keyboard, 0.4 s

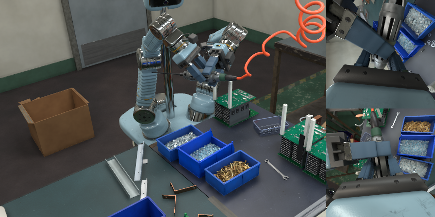R 106 550 1150, 61 77 -20, -54 21 -82, 40. L 124 552 1129, -50 43 -75, 35 90 27, 51. Camera 1594, -4 51 86, 100 7 0

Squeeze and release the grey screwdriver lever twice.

R> x10 L> x14
